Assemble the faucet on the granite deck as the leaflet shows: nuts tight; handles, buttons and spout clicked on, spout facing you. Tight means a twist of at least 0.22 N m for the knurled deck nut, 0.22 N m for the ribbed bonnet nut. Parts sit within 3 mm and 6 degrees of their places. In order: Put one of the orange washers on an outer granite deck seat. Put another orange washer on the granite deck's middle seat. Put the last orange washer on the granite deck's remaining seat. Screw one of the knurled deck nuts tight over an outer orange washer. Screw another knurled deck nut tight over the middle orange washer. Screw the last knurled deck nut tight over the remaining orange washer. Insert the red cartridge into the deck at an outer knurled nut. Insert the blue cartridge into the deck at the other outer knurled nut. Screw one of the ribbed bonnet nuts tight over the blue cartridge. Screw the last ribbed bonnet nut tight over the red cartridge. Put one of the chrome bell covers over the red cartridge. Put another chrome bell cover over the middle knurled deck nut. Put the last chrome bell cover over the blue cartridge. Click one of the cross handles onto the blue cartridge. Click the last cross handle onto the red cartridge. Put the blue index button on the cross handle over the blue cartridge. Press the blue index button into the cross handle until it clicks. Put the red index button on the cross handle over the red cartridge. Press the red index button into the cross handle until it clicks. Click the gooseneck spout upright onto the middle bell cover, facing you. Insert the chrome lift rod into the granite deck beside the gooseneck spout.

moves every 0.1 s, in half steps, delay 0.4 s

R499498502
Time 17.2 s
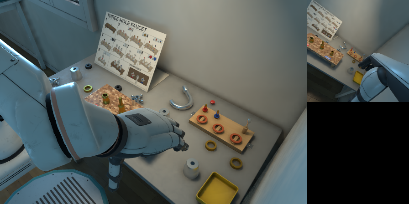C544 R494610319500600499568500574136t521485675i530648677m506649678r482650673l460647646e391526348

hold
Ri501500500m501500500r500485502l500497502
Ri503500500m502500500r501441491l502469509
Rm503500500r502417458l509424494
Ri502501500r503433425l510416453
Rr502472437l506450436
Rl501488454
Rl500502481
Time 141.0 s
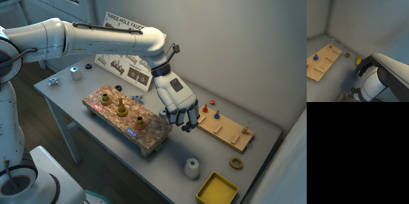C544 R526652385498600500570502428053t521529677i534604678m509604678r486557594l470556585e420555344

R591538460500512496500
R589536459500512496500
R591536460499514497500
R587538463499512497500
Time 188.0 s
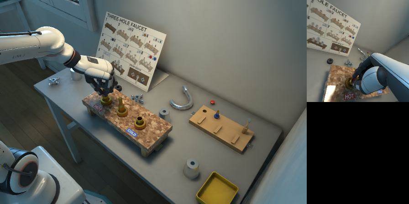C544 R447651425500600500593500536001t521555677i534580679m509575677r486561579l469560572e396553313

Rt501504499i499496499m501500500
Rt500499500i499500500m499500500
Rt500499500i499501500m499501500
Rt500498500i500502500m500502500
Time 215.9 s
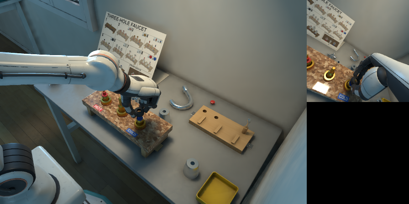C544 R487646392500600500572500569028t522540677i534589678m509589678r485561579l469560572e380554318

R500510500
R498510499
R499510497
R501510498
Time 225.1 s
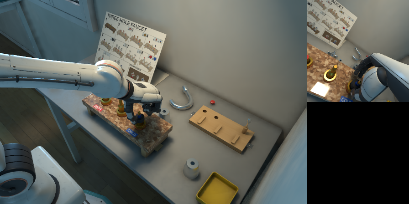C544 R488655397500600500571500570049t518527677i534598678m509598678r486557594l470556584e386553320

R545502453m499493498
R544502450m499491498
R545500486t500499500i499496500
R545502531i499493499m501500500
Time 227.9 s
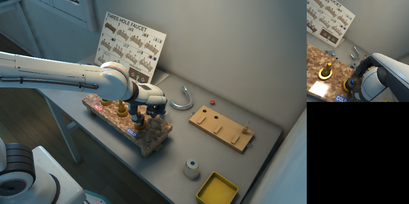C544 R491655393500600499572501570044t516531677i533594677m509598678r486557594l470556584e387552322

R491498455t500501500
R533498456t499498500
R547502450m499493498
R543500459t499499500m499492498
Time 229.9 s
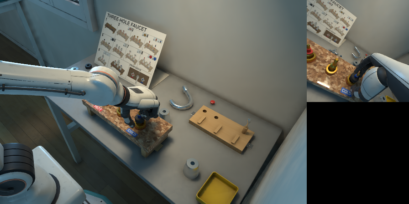C544 R487655388500600501571499570045t522535676i535605679m509598678r486557594l470556584e379554319

R463498540i500501500
R465498539t508507500i500501500
R455498505t507511500
R453500468t504508499
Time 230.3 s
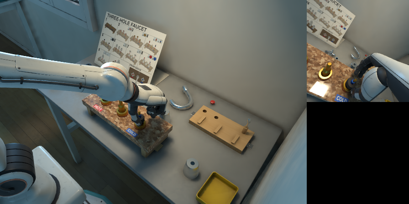C544 R491655393500600500571501570046t517530676i533597678m509598678r486557594l470556584e387552322

R491500455t500501500
R533500456t498498500
R548502448m499493498
R543500459m499492498
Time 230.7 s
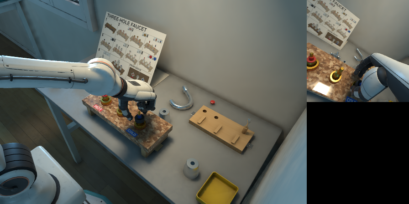C544 R484655398500600500572500570042t522535677i534598678m509598678r486557594l470556584e383553318

R547500501i498494499
R539500539i499493499m500500501
R503502544i500498500
R470500534i501500500
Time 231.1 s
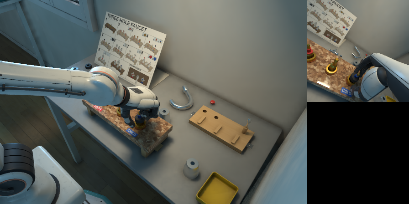C544 R487655388500600501571499570045t522535677i535605679m509599678r486557594l470556584e379554319

R463498540i500501500
R472498544t508506500
R480498523t508510499
R488500492t504510498
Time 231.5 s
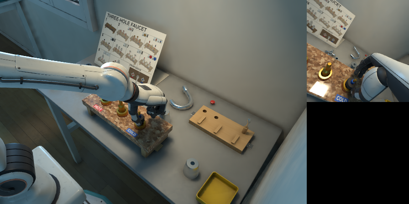C544 R491655393500600500571501570045t516531677i534597678m509598678r486557594l470556584e387552322

R502500463t500502499
R514498458t498498500
R511498474t497497501
hold
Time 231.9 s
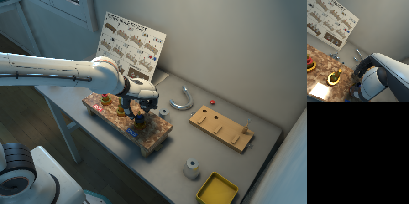C544 R485655399501600500572500570041t523535676i534598678m509598678r486557594l470556584e385553319

hold
Rt500504500i500497500m500495499
Rt500506500i500496500m500494499
Ri500496500m500494500
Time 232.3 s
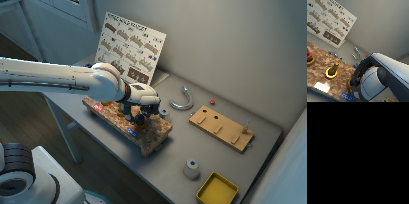C544 R487655393500600501572499570042t522535676i534598678m509598678r486557594l470556584e382553319

Rt500499500i500496500m500496500
Rt500499500i500496500m500495500
Ri500496500m500495500
Ri500496500m500501500
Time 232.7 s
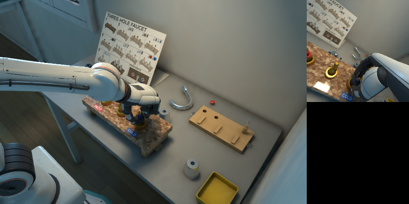C544 R487655393500600500572500570036t521537677i534596678m509594678r486557594l470556584e382553319

Ri500495500m500501499
Rt500504499i500499500m500497499
Rt501515497i499495498m500491498r500500498l500500498
Rt502521495i498492497m500489497r500500496l501500496
Rt502522494i498490497m499488496r500500496l501501496
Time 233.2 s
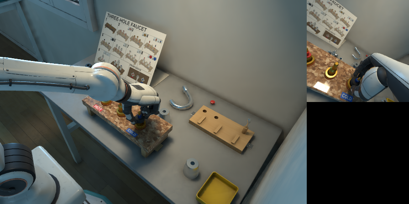C544 R487655393500600500572500570031t521537677i534590678m509590679r486557594l470556584e383553319

Rt503525493i498489497m499487495r500500496l501501496
Rt503528492i498487496m499485494r500500496l501501497
R501500498t503531490i498486495m500484493r500501496l500501497
Rr500501496l500501497
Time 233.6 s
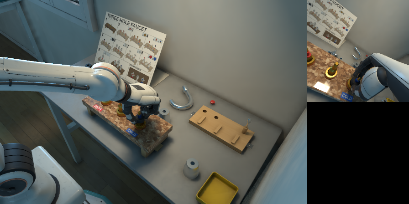C544 R487655393500600500572500570028t521539677i534589678m509589678r486557591l470556582e382553319

Ri498486495r500501496l500501497
R501500498499504502500r499501496l500501497
R501500498499516502500
R499500497500526500500r499502498l500501498
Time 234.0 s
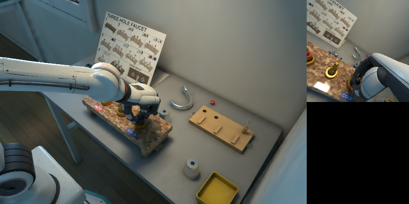C544 R487655393500600500571499570026t521540676i534588678m509588678r486557586l470557577e382553319

R499500497498528499500t504530490r500502498
R501500498498530499500t505529491i497487496
R501500498498530499500t506530490i497486495m498482492r500502499
R501500498500530500500
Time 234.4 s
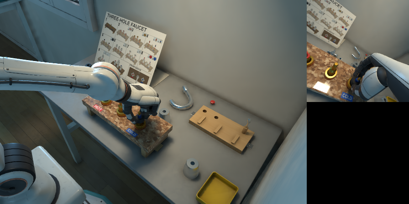C544 R487655393499600500575500566026t520540676i534588677m509588678r486558581l469559574e382553319

R502500496500530500500
R502500496498530499500i497487496
R502500496498532499500
R502498496500530500500t509531490
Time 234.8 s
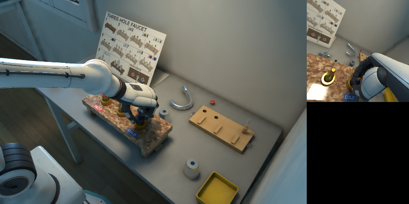C544 R487655393500600500587500549026t519540676i534588677m509589678r486560580l469559572e382554316

R503498499500520500500
R503500499497514501500
R503500499497512501500t511531490i497485495m500485493
R503500499500512500500
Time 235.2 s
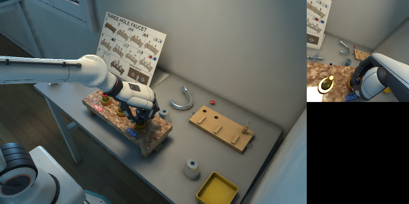C544 R487655393500600500596500529026t517541676i535588678m508588678r486561580l469559572e384554315

R501498498500510500500
R501498498500510500500t512532489
R502500501500512500500
R502498501500512500500
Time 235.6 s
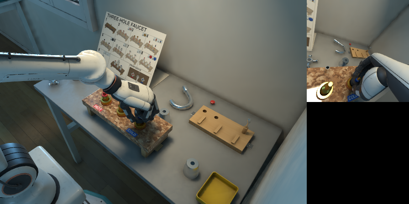C544 R487655392500600500598500517025t517540676i535588678m508587677r486561580l469559572e385553315

R503498499500510500500t512531490i496486495
R503498499500510500500
R502498501499512502500
R502498501499514502500
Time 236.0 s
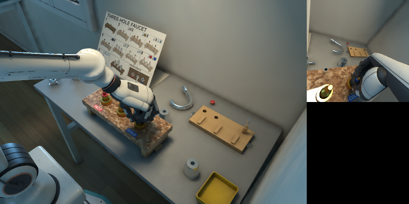C544 R487655392500600500599500510025t518540676i535588678m508587677r486561580l469559572e387553315

R501498498500522500500t513532490
R501498498500528500500
R500500500500496500500
hold
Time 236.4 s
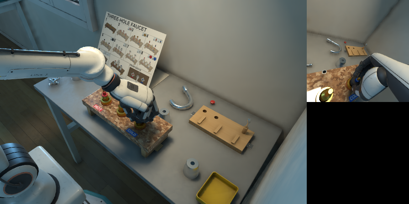C544 R487655392500600500600500503026t518540676i534588678m508587677r486561580l469559572e388553316

R501498498
hold
hold
Rt509526492i498488496m500488495
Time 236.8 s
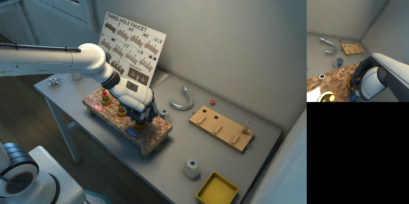C544 R487655393500600500600500496026t519540676i534587677m508587677r486561580l469559572e389553317

R500496500t504510498i499495499m500495498
Rt500499500i500501500m500501500
Rt500499500
Rt500499500i500502500m500501500
Rt501499500i500502500m500502500
Rt501496500i500505500m500506500r500499501l500499501
Rt502495500i500506500m500508500r500497504l501498505
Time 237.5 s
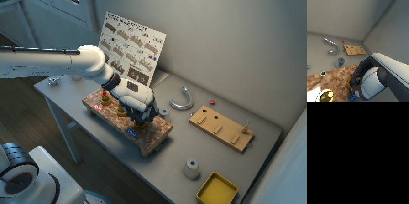C544 R487655392500600500600500499029t519538677i534589678m508588678r486561580l469559572e389553317

Rt501498500r500495506l500498504
R501496498i500503500m501504500r500498509l501498507
R501476498t501500500i499503500m501503500l500499505
R500452500500498500500r500500503l500500504
R500430500500486500500t500499500i500502500r500500503l501500502
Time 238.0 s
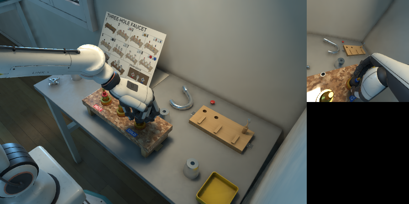C544 R487655392500600500600500498039t521534677i534595678m508594678r486560581l469558574e389553317

R497420501499476502500r500500503l501500502
R492428512499476502500r500500503l501500502
R482446527500478500500l500499502
R466470552500474500500
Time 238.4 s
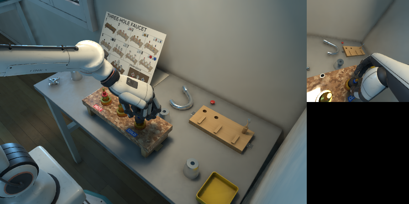C544 R487650392501600500600499499044t522533677i533599678m509599678r486557590l469556581e387553315

R452488575502470501500
R447506585501468503500l501500500
R443516590501466503500
R443522590502466501500
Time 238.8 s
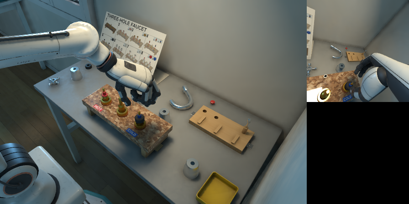C544 R485635395501600500599499516045t521533677i534600678m509600678r486557593l470556584e383555311

R443526590502466501500
R442528587504466502500
R441530589504464502500
R443528590503464504500
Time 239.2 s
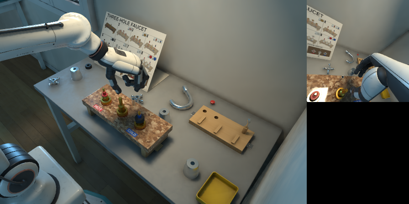C544 R474635413500600499592500539045t521533677i534600678m509600678r486557594l470555584e388554311

R443530590503466504500
R443530590504466502500
R441530589504466502500
R444528588505466503500
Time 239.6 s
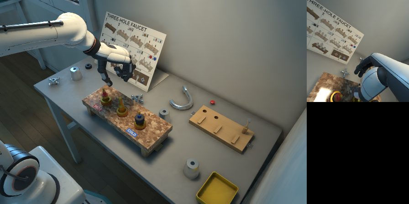C544 R461640432501600499579500561046t521533677i534600678m509600678r486557594l470555584e394552318

R444528588505466503500
R444528586504466502500
R442528587503466504500
R442528587503466504500
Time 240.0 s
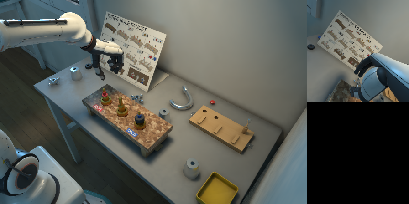C544 R448647452501600498561501580046t521533677i534600678m509600678r486557594l470555584e400551330

R444526586505466503500
R444526586505466503500
R444528586504466502500
R444530586504466502500
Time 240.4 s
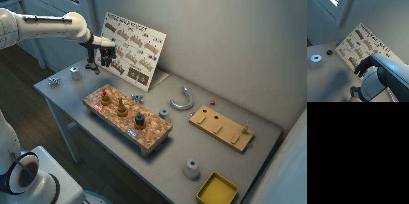C544 R435653471501600498538502593046t521533677i534600678m509600678r486557594l470555584e404553345

R444530586505466504500
R442532587505466504500
R446534583504468502500
R451536574504470502500
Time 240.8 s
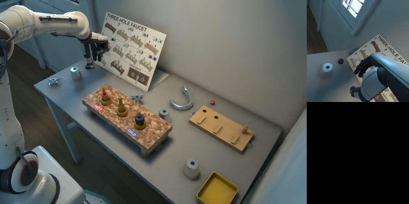C544 R423659491501600498512502599046t521533677i534600678m509600678r486557594l470555584e406558363

R459536560505474504500
R474540539505480504500
R489542519504484502500
R497538505504488502500
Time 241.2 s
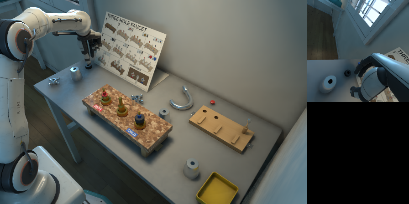C544 R411666510501600498486502599046t521533677i534600678m509600678r486557594l470555584e407569381

R502530501504494502500
R502518496
R502508496
R501500498502500501500
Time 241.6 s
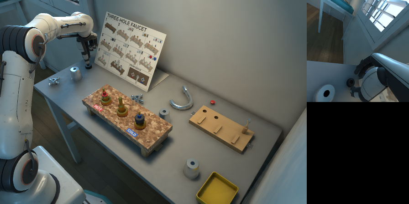C544 R404674519501600499470502595046t521533677i534600678m509600678r486557594l470555584e407578392

hold
hold
hold
hold
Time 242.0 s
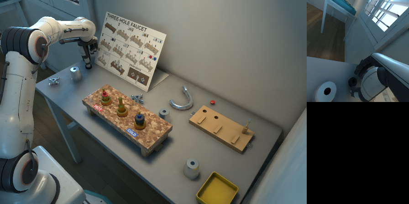C544 R404679520501600500467500594046t521533677i534600678m509600678r486557594l470555584e408580393

R502496496
hold
R500496496
R500496496
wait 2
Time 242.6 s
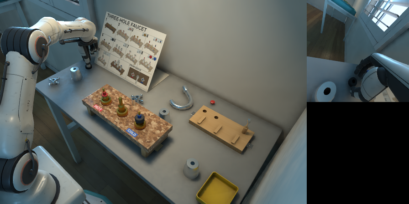C544 R404679520500600500467500594046t521533677i534600678m509600678r486557594l470555584e408580393

R499500497
R497504496
R496506498
R496508498
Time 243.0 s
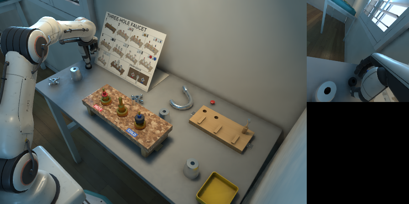C544 R404679519500600500467500594046t521533677i534600678m509600678r486557594l470555584e408580393

R499508497
R500508496
R501508498
R501508498
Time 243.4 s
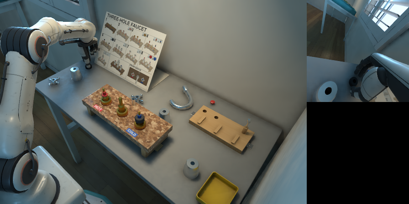C544 R404680520500600500467500594046t521533677i534600678m509600678r486557594l470555584e408580393

R501508498
R501506498
R501504498
R499504497
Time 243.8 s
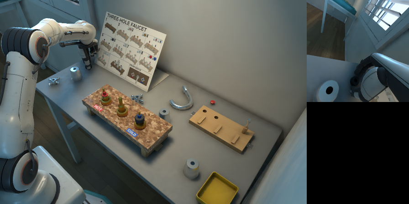C544 R404683519500600500467500594046t521533677i534600678m509600678r486557594l470555584e408581394

R499504497
R499506497
R501498498t500501500
hold
